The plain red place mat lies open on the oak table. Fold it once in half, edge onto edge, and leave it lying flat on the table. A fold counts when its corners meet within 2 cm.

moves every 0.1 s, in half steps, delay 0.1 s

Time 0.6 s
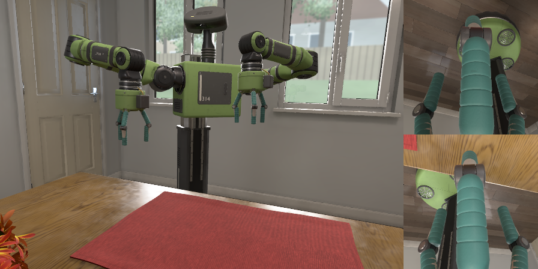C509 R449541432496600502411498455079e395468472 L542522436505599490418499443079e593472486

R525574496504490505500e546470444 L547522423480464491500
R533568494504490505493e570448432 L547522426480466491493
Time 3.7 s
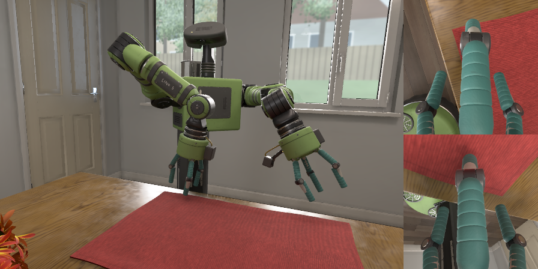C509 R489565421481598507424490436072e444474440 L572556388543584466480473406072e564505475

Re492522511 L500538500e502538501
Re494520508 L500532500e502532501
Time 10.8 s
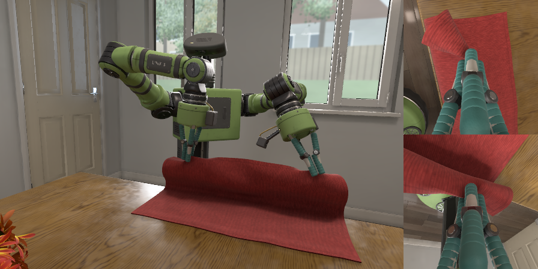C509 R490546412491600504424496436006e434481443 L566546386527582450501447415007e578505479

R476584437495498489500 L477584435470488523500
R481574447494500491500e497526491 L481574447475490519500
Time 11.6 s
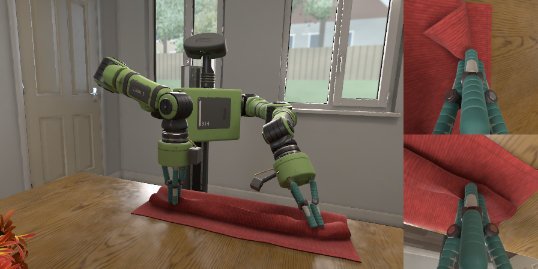C509 R485565398500600501424500435006e433489440 L561565372519573434519432430006e569518476

hold
hold
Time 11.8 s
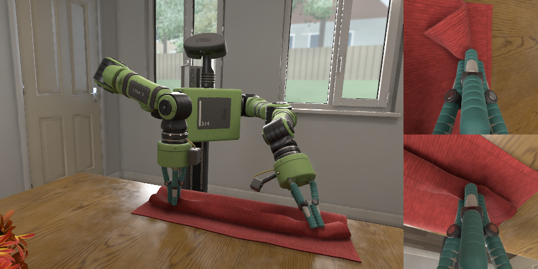C509 R485565398500600501424500435006e433489440 L561565372519573434519432430006e569518476

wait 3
R500498500500500500519 L500490500498500499520
R500496500500500500535 L498480499498500499536
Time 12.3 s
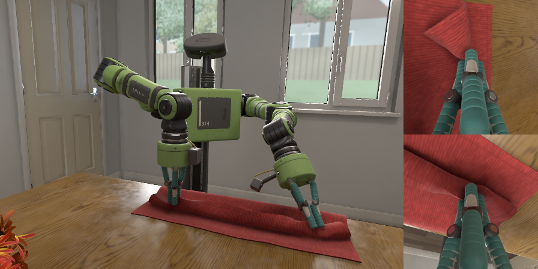C509 R485565398500600501424500435007e433489440 L561565372519573434519432430006e569518476

R500490500 L500476500
R500480500500500500534 L500480500502500501540
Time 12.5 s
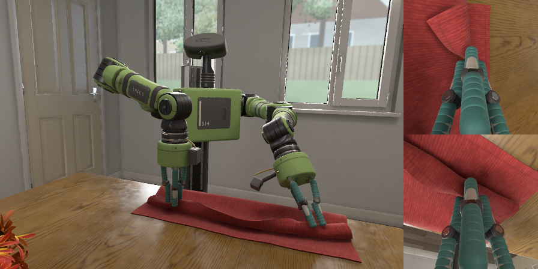C509 R485565398500600501424500435041e433488440 L561563372520572434519431430032e570516476

R500466500 L500476500502500501521
R502452501500500500534 L500466500500500500531
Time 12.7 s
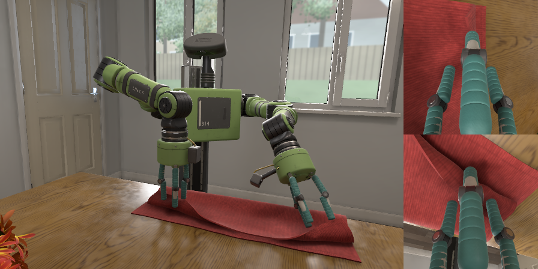C509 R485563397500600500424500435062e433487441 L561562372520573434519431430063e570515476

R501438506 L501446506
R504426512500500500518 L504430512500500500518
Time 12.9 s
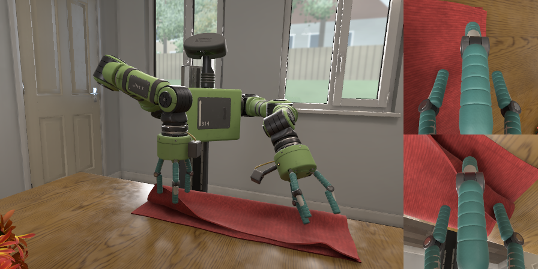C509 R485557398500600500424500435086e433485442 L561557372520573434519431430086e571513476

R507420522 L510420521
R512418532 L512420532
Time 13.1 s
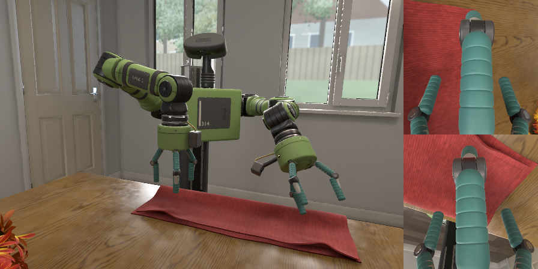C509 R485550399500600500424500435092e432482443 L561550373519573434519431430092e574509477

R515424542 L516426543
R518434547 L518434547
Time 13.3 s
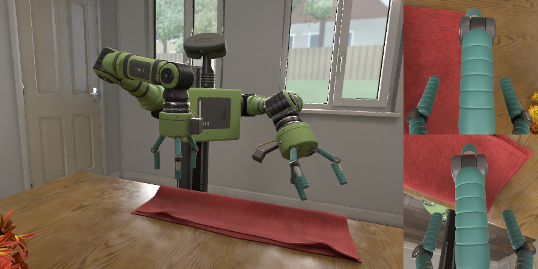C509 R486544402500600500424500435092e431479445 L562544376520573434519431430092e579505479

R516452543 L516452543
R512470532 L512468532
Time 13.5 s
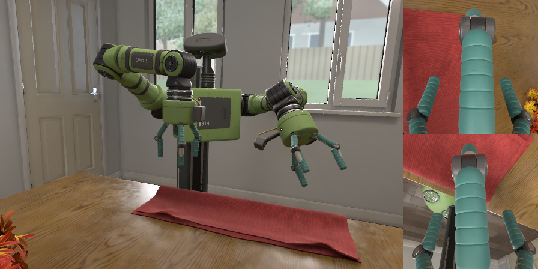C509 R488537407500600500424500435092e431476447 L564537381519572434519431430092e585502481

R506486519 L507486517
hold
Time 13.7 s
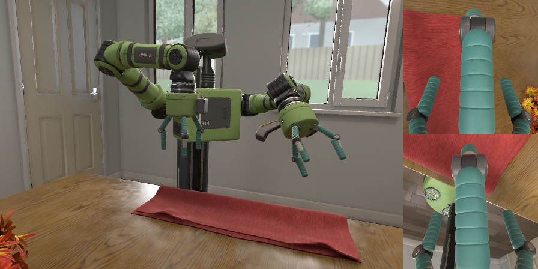C509 R489536409500600500424500435092e431475448 L565536383519573434519431430092e587501483

L500500500
hold
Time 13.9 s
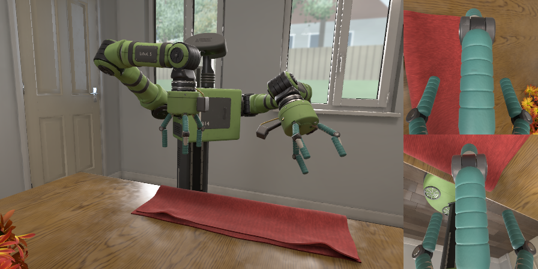C509 R489535410500600500424500435092e431475448 L565536384519573434519431430092e587501483

hold
hold
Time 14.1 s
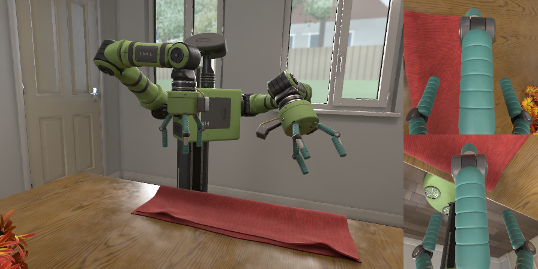C509 R489535410500600501424500435092e431475448 L565536384519573434519431430092e587501483

hold
hold
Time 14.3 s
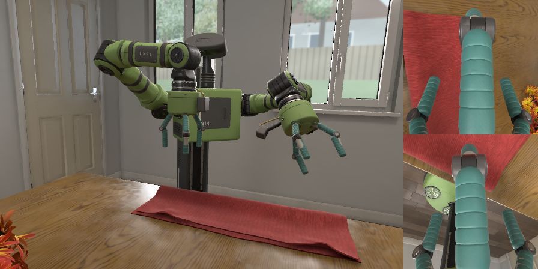C509 R489535410500600501424500435092e431475448 L565536384519573434519431430092e587501483

hold
hold
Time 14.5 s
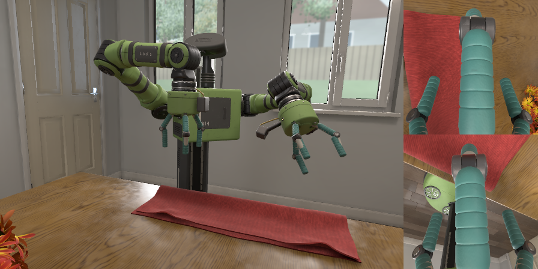C509 R489535409500600501424500435092e431475448 L565536384519573434519431430092e587501483

hold
hold
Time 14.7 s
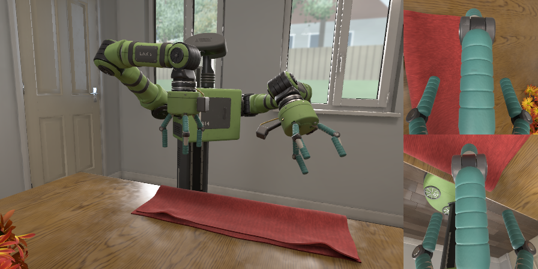C509 R489535409500600501424500435092e431475448 L565536384519573434519431430092e587501483

done
